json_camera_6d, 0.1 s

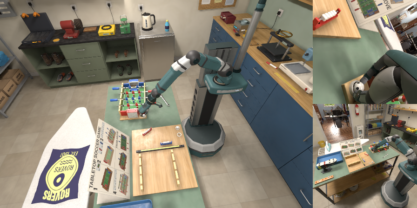R -104 89 1308, -7 54 84, -84 42 -34, 8, tips 15 30 124, 15 62 125, 7 45 63. Base. Camera 1053, -4 -67 -74
{"arm": {"position": [-0.104, 0.089, 1.308], "rotation": [0.542, 0.729, -0.419, -0.837, 0.424, -0.344], "gripper": 0.008, "thumb": [0.015, 0.030, 0.124], "index": [0.015, 0.062, 0.125], "middle": [0.007, 0.045, 0.063]}, "base": [0.000, 0.000, 0.000]}

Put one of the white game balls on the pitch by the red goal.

{"arm": {"position": [-0.104, 0.089, 1.308], "rotation": [0.541, 0.730, -0.418, -0.838, 0.424, -0.344], "gripper": 0.000, "thumb": [0.016, 0.034, 0.123], "index": [0.016, 0.059, 0.124], "middle": [0.007, 0.045, 0.062]}, "base": [0.000, 0.000, 0.000]}
